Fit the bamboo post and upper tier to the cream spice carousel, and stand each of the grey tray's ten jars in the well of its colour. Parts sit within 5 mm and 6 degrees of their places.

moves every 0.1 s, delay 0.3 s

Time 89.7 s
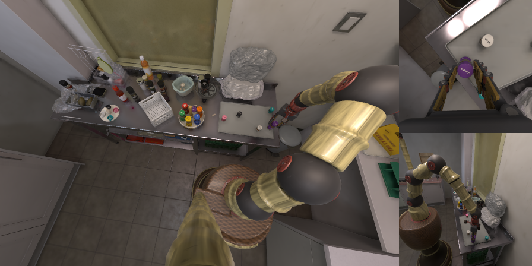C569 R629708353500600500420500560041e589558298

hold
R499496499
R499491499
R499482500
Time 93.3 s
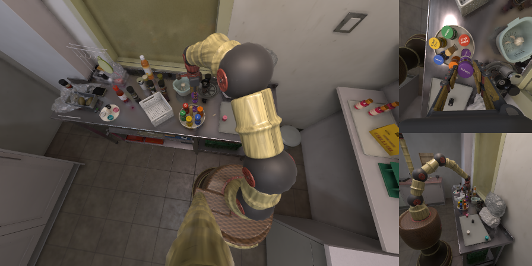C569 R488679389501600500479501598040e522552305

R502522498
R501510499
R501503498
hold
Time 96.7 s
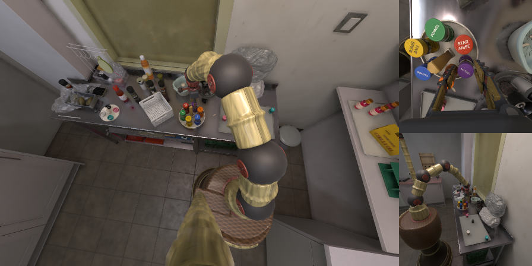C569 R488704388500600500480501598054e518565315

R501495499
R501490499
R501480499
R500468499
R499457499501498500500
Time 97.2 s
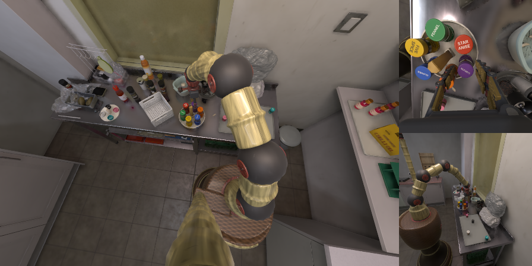C569 R488703388500600499480501598056e518565314

R499450498500495500500
R493451497500491500500
R482459495500486500500
R472474492499480500500
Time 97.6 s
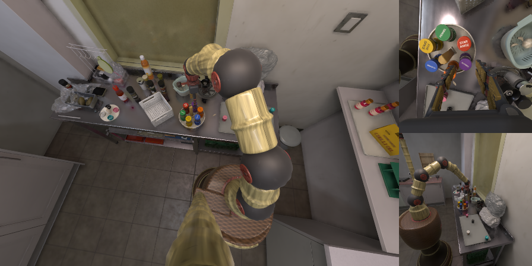C569 R488689388500600500478500598056e520558310

R467489492499476500500
R467499491500474500500
R469501491500473500500
R471500491500473500500
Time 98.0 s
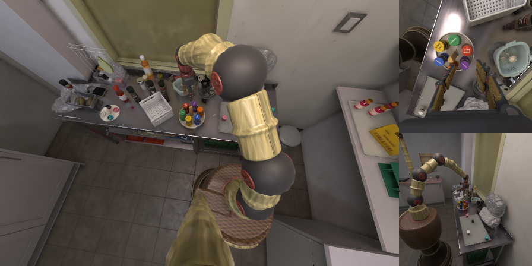C569 R478674387500600500455500589055e519552304

R472501491500473501500
R471502491500473501500
R471501492500473501500
R471502492500473501500
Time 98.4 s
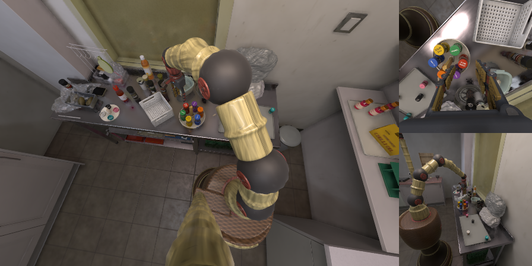C569 R465676383501600500424501565055e512554303

R471501492500473501500
R471501492500473500500
R471502491500473500500
R471502491500473501500
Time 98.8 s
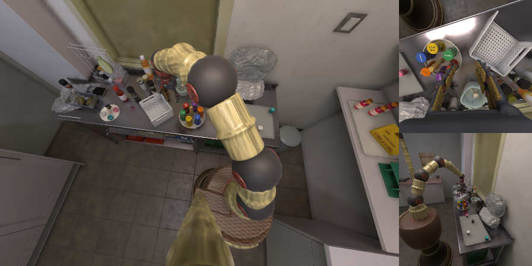C569 R452677380500600500404500529055e506557303

R472501491500473501500
R472501492500473501500
R471501492500473501500
R471501492500473501500
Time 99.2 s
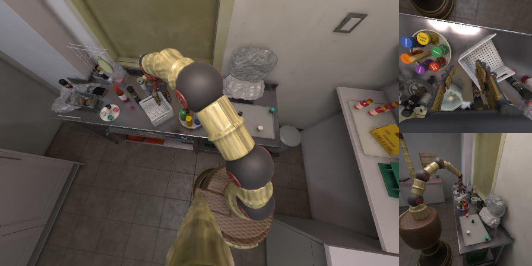C569 R440678377500600500401500488055e499561303

R471502491500473501500
R471502491500474501500
R471501491501474501500
R468501491501473501500
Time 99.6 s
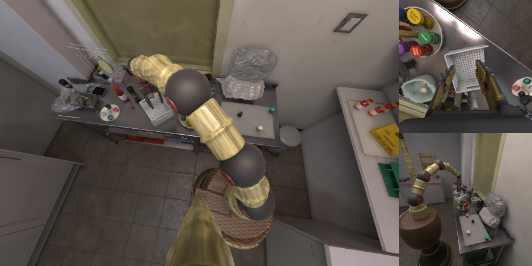C569 R427680374500600499414500450055e493565303

R463503489500473500500
R458505488500476500500
R453506488500480501500
R455507488500486501500
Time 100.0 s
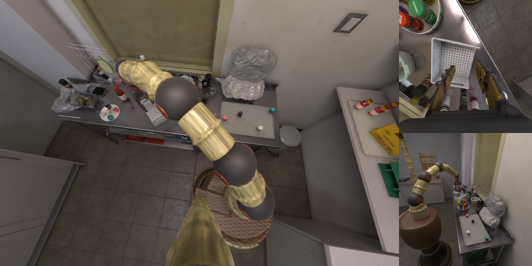C569 R413681370500600500440500420055e485570302

R463508489
R476509492501498501500
R490509495
R499507498
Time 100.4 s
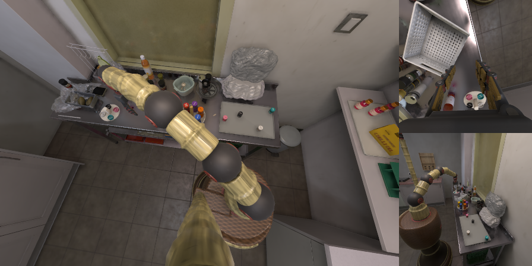C569 R394685366501600499463499407056e474583302

hold
R501499499
hold
hold
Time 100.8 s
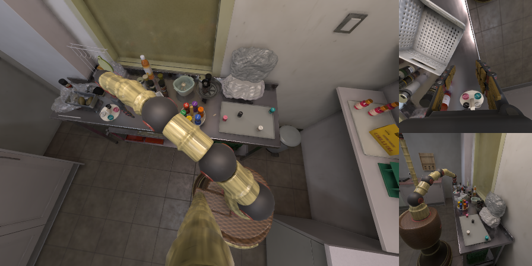C569 R390689364500600500464500407055e470589301

B500502500
B500506500
B500512500
B500519500
B500525500
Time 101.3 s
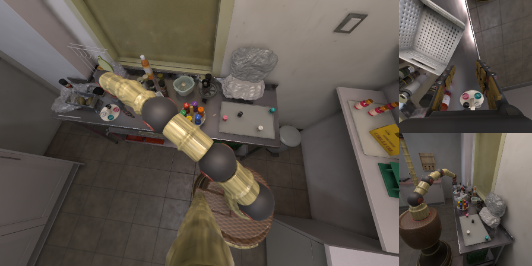C569 R389689364500600500464500407056e470589302

B501531500
B501536500
B501540500
B500543500
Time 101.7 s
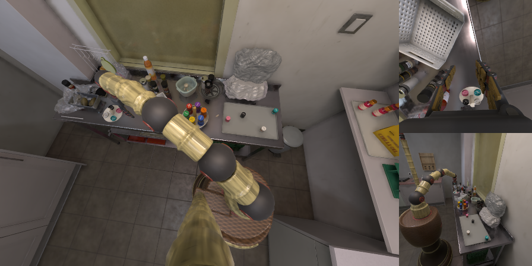C569 R388689365499600500464500407055e469590302

B500545500
B500547500
B501548500
B501547499
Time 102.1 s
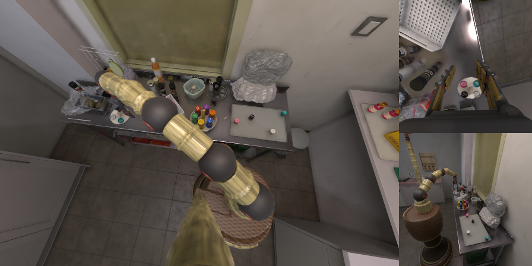C569 R389689364500600500464500407055e469590302

B501545499
B500543500
B500540500
B500536500
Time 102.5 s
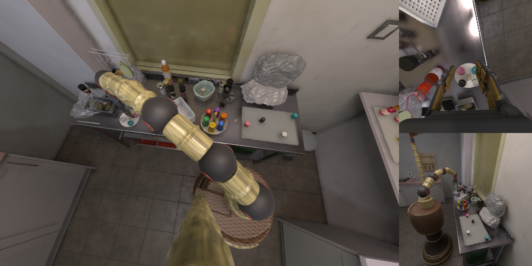C569 R389689364500600500464500407055e470589302

B501531500
B501525500
B500519500
B500513500
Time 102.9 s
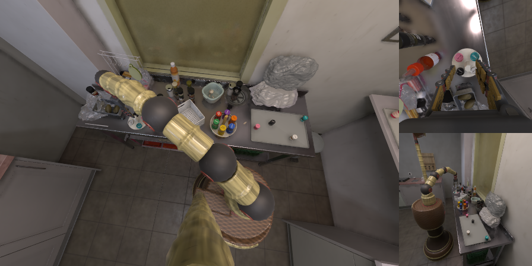C569 R390689364500600500464500407055e471589301

B500507500
hold
hold
hold
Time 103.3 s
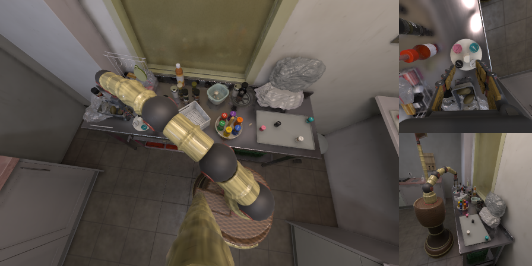C569 R390689364500600500464500407055e471588301

hold
R500503498500500500482
R501508498
R503518497
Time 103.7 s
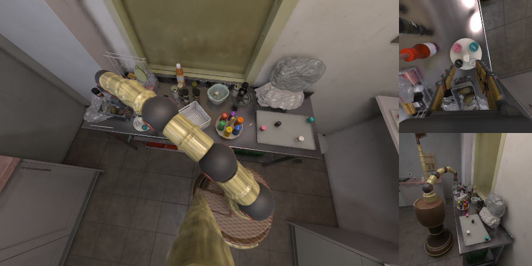C569 R390689364500600500464500407055e470589302

R504526497
R504535496500499500500
R503538497
R503534497
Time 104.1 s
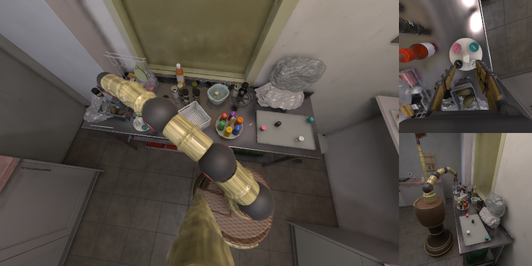C569 R390693364500600500464500407055e470591302

R502526498501500500500
R501515498
R502508498
R501502499
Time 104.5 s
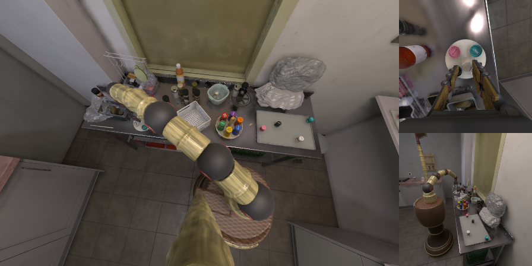C569 R391709363500600499464499407037e468599303

hold
hold
hold
hold
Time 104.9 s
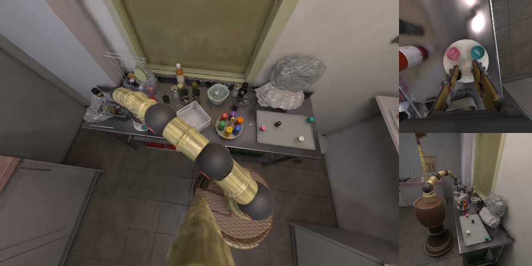C569 R391715363500600500464500407038e467601304

R501497498500500500463
hold
hold
hold
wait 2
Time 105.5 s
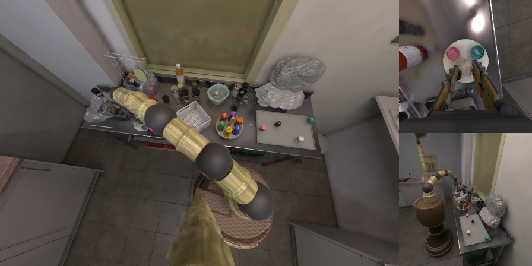C569 R391715363500600500464500407038e467602304

hold
hold
hold
hold
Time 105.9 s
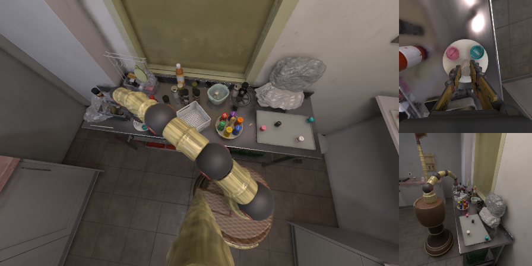C569 R391715363500600500464500407024e467602304

hold
hold
R501495499
R502490499
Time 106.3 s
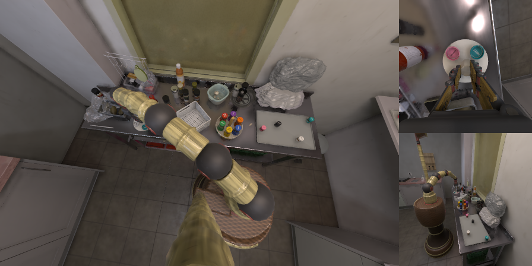C569 R391715363500600500464500407024e467602304

R504480498
R507469498
R515461497
R526458497500501500500
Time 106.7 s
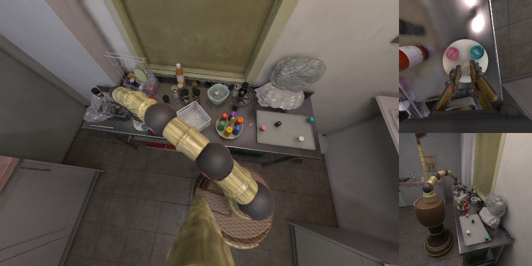C569 R391713363500600500464500407023e467601303

R535459496500503500500
R542463496500506499500
R545469495499510499500
R548474495499514499500
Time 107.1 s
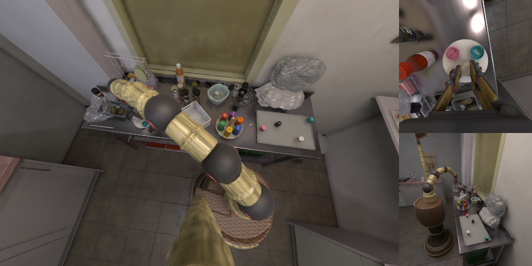C569 R399697363499600501463500407023e473586301

R549478495499518499500
R551480495500521499500
R552482495500524499500
R552483495500525499500
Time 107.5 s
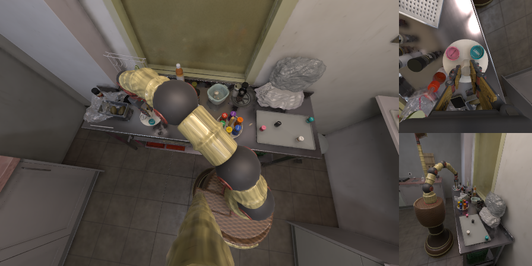C569 R418685362499600500448500414023e485568298

R552485495499526499500
R553487495499527499500
R553489495500527499500
R553489495500527499500
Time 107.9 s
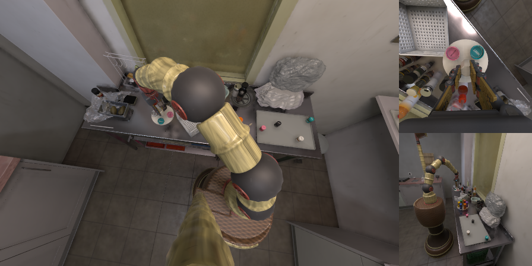C569 R439679360499600501422500438023e499555293

R553489495500526499500
R553490495499526499500
R554491495499527499500
R554492495500527499500
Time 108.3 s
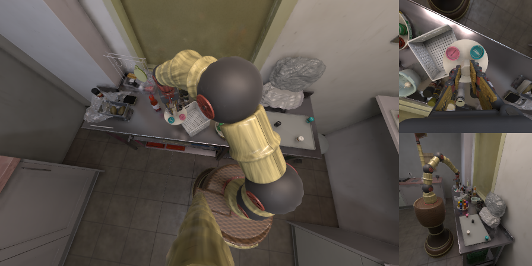C569 R462675359499600501404500473023e512546289

R553492496500526499500
R553492495500526499500
R554492495500526499500
R554493495500526499500
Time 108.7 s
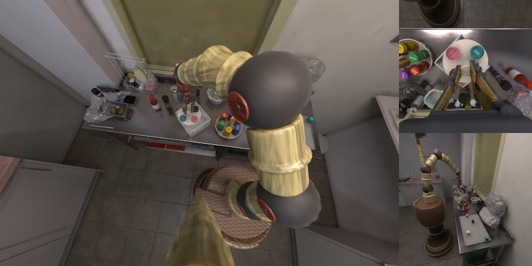C569 R484672357499600500401499512023e523540283

R553493496500525499500
R553494496500523499500
R554495495500519499500
R554496495499516499500
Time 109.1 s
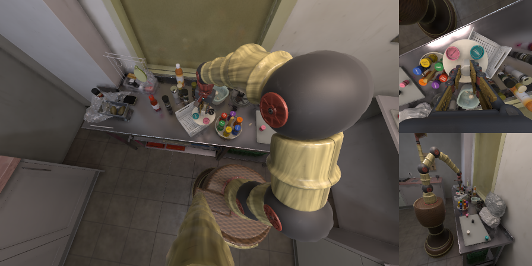C569 R506669356499600500413499548023e534535278

R554497496499512499500
R554499496500508499500
R550502496500504499500
R543505496
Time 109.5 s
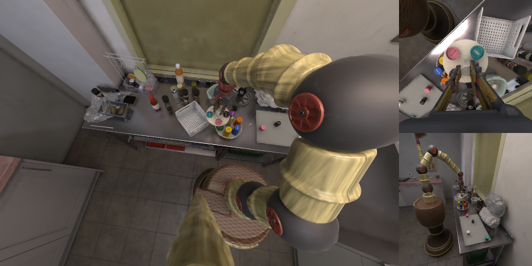C569 R529668354499600500429499570023e542533274

R531508497
R518509498
R508507499
R503502499
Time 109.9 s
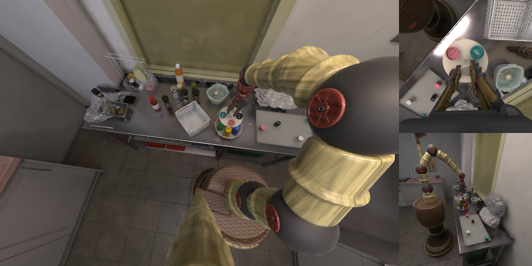C569 R548670353499600500433500574023e548533273

hold
hold
R501498498
hold
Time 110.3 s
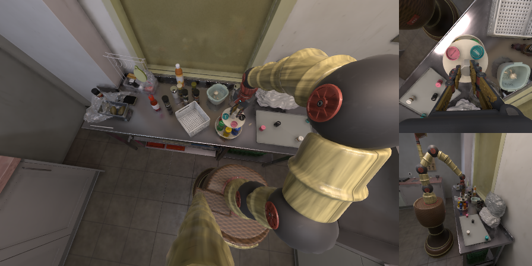C569 R552673353500600499432500574023e549534274

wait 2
R500499499
R500501500501501500500
R500503501
R499503501501500500500
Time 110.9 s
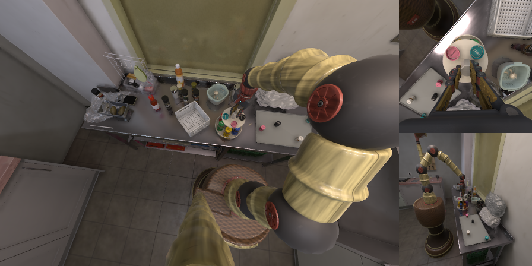C569 R552673353500600500432500574023e549534274

R499503501
R500503500
R500504500
R500504499
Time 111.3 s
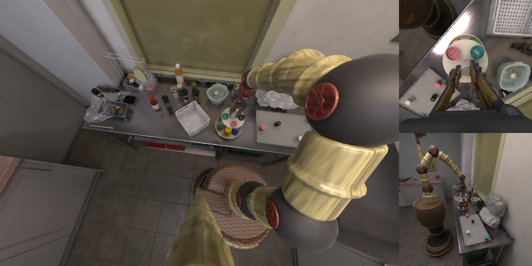C569 R551675354500600501433500574023e549534276

R501504498
R501504498
R501504498
R501505498
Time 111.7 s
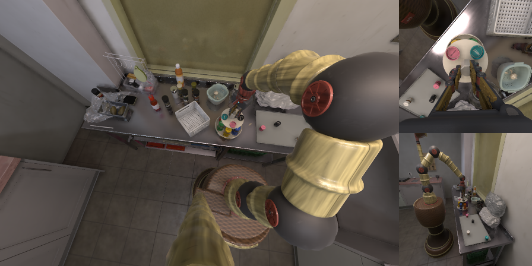C569 R551677354500600501433500574023e549535277

R500505498
R500504498
R501504498
R501504499
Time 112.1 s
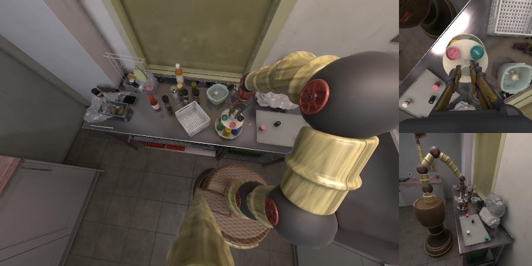C569 R551680354500600501433499574023e549536279

R501504499
R500506499
R500508499
R501511498
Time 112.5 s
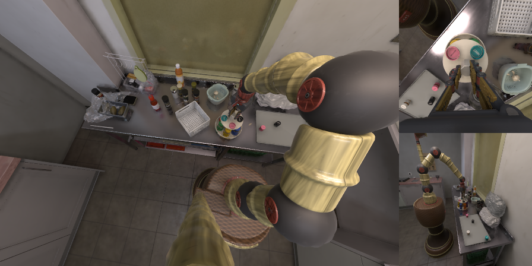C569 R551681354500600501433499574023e549537280

R501513498
R501499499
hold
R500499499
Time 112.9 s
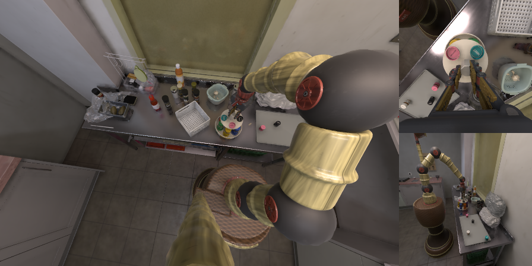C569 R551682356500600501433499574023e549537282

hold
hold
R501499498
R501498499
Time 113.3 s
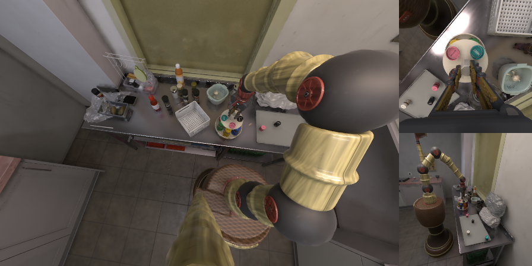C569 R551681355500600500433500574023e549537281

hold
hold
hold
R500498499500500500523
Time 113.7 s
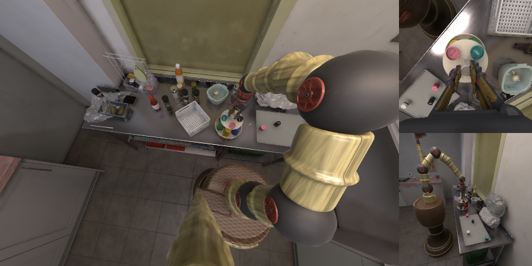C569 R551681354500600501433500574023e549537280

hold
hold
hold
hold
hold
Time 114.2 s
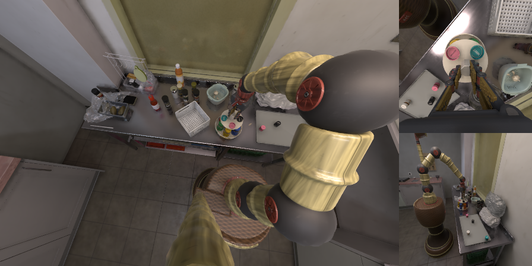C569 R551681354500600500433500574026e549537281

hold
R501494498
R502488497501500500500
R503478498
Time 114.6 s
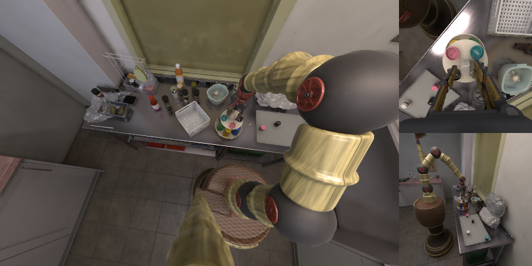C569 R551681354500600500433500574047e549537280

R505471498
R516476497500499500500
R529486496500498500500
R541501495499496500500
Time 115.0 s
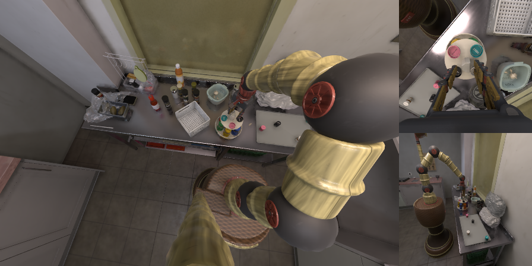C569 R551675354500600501433499574047e549535277

R548512495499495500500
R550519494500493499500
R550520494500492499500
R549521494500492499500
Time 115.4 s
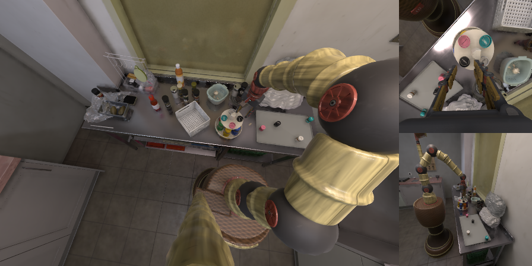C569 R565671353500600501430499571046e552533274

R549522494500492499500
R548525494500492499500
R547527495500492499500
R544531494500493499500
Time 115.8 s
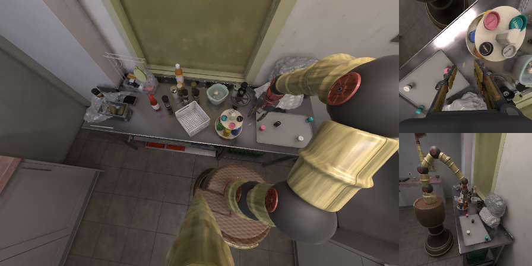C569 R586681351499600501422499563047e561537279

R541534495501494499500
R531535496501496499500
R521533497
R510526498500499498500
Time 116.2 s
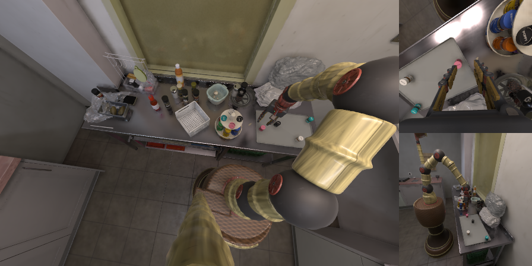C569 R605694349499600500416499554047e572544287

R503517498
R500507500
hold
hold
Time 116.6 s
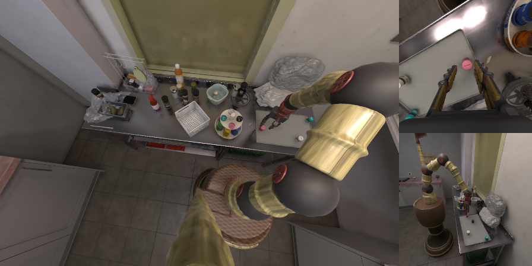C569 R613707348499600500414499552047e580553294

hold
hold
hold
hold
R499499499
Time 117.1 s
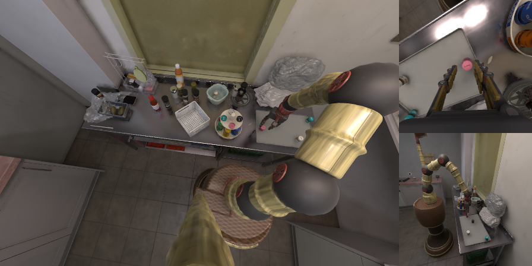C569 R613708348500600500414500552047e581554295

hold
R499499500
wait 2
R498503500
R498508502
R498515502
